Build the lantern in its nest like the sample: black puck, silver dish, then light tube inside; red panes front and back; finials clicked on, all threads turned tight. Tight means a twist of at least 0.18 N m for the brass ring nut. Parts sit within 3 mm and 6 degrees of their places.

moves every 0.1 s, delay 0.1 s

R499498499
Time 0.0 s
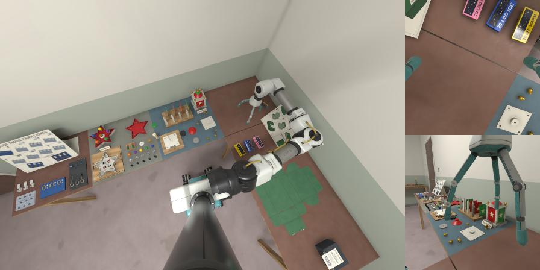C569 R589732387500600500404500472175t500404700i583548700m417548700e628659306

R499494499t500506500i495497500m505497500
R499488499t500512500i490494500m510494500
R499483498t500512500i490494500m510494500
R499481498t500511500i491495500m509495500
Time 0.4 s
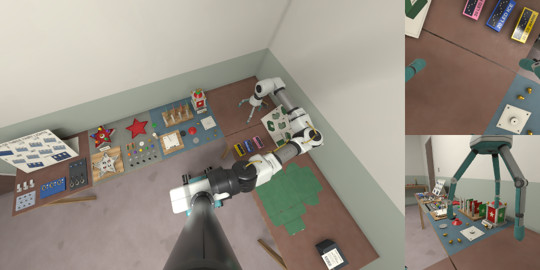C569 R589730387500600500404500472160t500414700i575543700m425543700e628659307

R499484498t500511500i490495500m510495500
Rt500511500i491495500m509495500
Rt500511500i491495500m509495500
Rt500511500i491494500m509494500
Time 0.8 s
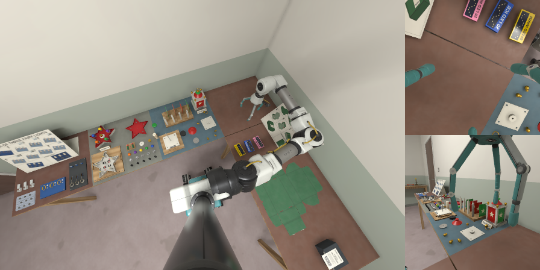C569 R589726387500600500404500472132t500428700i563537700m437537700e628658307

Rt500511500i491494500m509494500
Rt500511500i490494500m510494500
Rt500511500i490495500m510495500
Rt500511500i490495500m510495500
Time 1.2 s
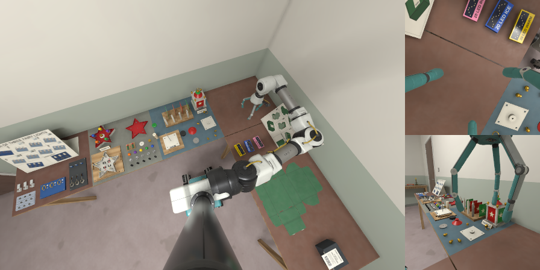C569 R589726387500600500404500472104t500443700i551529700m449529700e628658307

R499498498t500512500i490494500m510494500
R498497498t500500499i497498500m503498500
Rt500512498i485491498m515491498
Rt500503500i498499500m502499500
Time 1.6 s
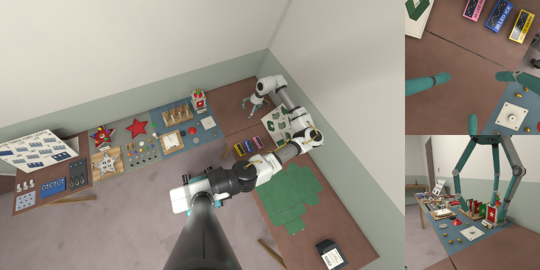C569 R589726387500600500404500472083t500452699i541524700m459524700e628658307

Rt500502501i498499500m502499500
Rt500498501
hold
R499499498
R499504498e500508499
R499512498e500520499
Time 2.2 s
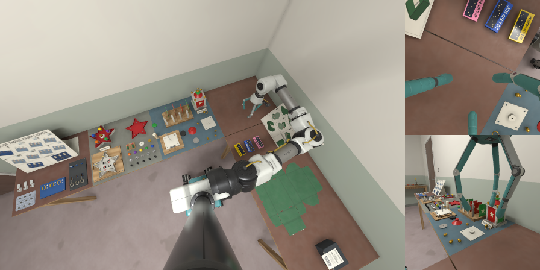C569 R589725387500600500404500472073t500457700i537521699m463521699e628658307

R499521498e500531500
R500526499e500536500
R500524499e499534501
R499517499e500526499
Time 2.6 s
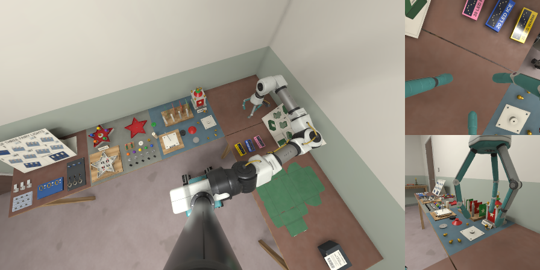C569 R589726386500600500404500472073t500458700i537521699m463521699e628660306

Re499515501
R499501498
hold
hold
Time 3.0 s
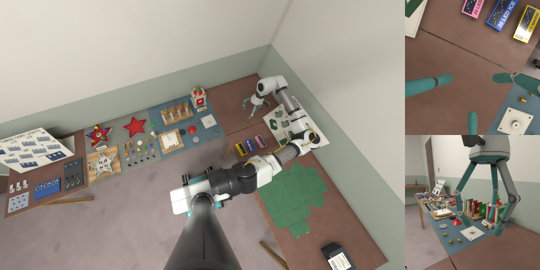C569 R589725385500600500404500472073t500458700i537521699m463521699e628662305

hold
hold
B502507502
B506520507
B510534512
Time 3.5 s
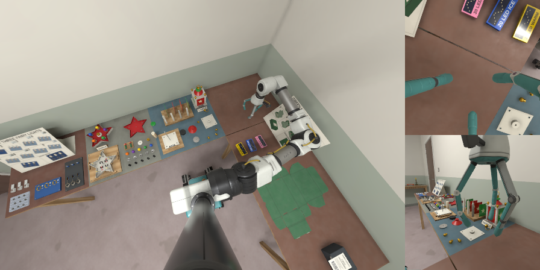C569 R588726385499600500404499472073t500458700i537521699m463521699e627662305

B513546516
B515554519
B516556520
B515552519
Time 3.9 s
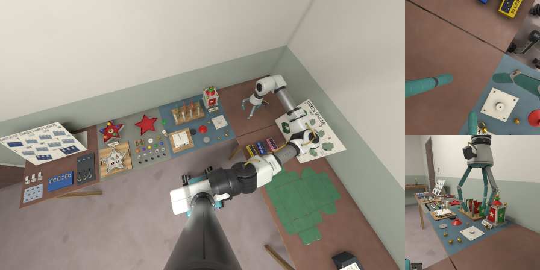C569 R585725384500600500404500472073t500458700i537521699m463521699e628662304

B513544516
B509532512
B505518507
hold
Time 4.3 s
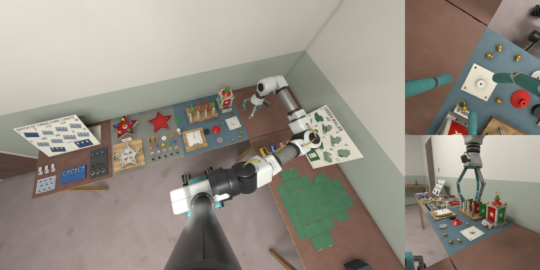C569 R592725385501600500404501472073t500458700i537521699m463521699e634662306

hold
hold
R500500500
hold
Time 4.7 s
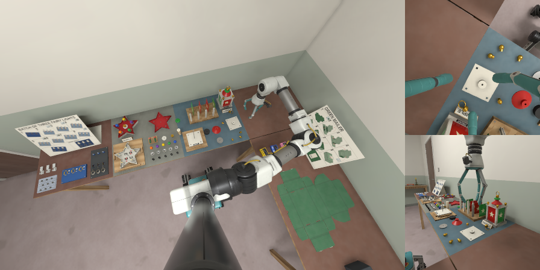C569 R591726385499600500404499472073t500458700i537521699m463521699e629661305

hold
hold
hold
hold
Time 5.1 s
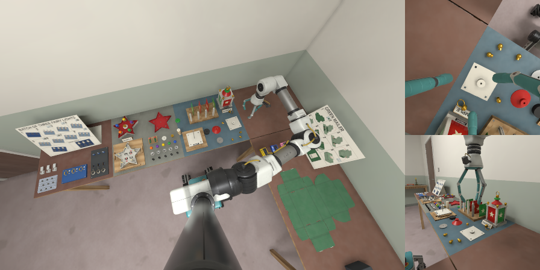C569 R589725385500600500404500472073t500458700i537521699m463521699e628662305

hold
B500500500
R498499499
R493498499500498501500
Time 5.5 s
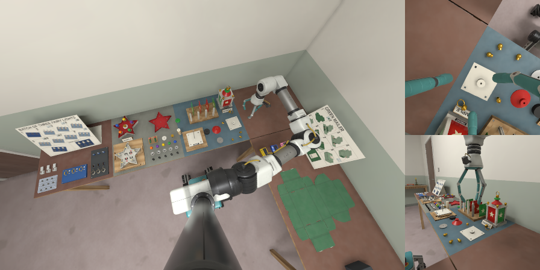C569 R589725385500600500404500472073t500458700i537521699m463521699e628662305

R485498500500495502500
R476499500500491503500e496503507
R466499501500487504500e493503512
R457498501501483505500e491503515
